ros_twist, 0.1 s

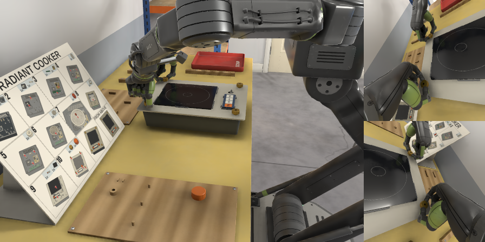R 502 -111 67, 0 -1 -100, 67 75 0, 8, tips 18 31 106, 18 62 108, 6 45 63, -10 43 56, -22 42 51. L 506 102 68, 0 1 -100, -48 88 1, 8, tips 18 -31 106, 18 -63 107, 7 -45 63, -10 -43 56, -22 -42 50. Base. Camera 230 984 506, 16 -87 -47, -98 -18 0

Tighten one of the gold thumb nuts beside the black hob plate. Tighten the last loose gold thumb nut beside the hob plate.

right_twist: {linear: {x: 0.000, y: 0.000, z: 0.000}, angular: {x: -0.05, y: 0.01, z: -0.98}}
right_gripper: {position: 0.000}
right_thumb: {thumb_x: -0.011, thumb_y: -0.015, thumb_z: 0.008}
right_index: {index_x: 0.000, index_y: 0.000, index_z: 0.000}
right_middle: {middle_x: 0.000, middle_y: 0.000, middle_z: 0.000}
right_ring: {ring_x: 0.000, ring_y: 0.000, ring_z: 0.000}
right_little: {little_x: 0.000, little_y: 0.000, little_z: 0.000}
left_twist: {linear: {x: -0.006, y: -0.004, z: -0.002}, angular: {x: 0.03, y: 0.01, z: -0.99}}
left_gripper: {position: 0.000}
left_thumb: {thumb_x: 0.000, thumb_y: 0.000, thumb_z: 0.000}
left_index: {index_x: 0.000, index_y: 0.000, index_z: 0.000}
left_middle: {middle_x: 0.000, middle_y: 0.000, middle_z: 0.000}
left_ring: {ring_x: 0.000, ring_y: 0.000, ring_z: 0.000}
left_little: {little_x: 0.000, little_y: 0.000, little_z: 0.000}
cmd_vel: {linear: {x: 0.000, y: 0.000}, angular: {z: 0.00}}
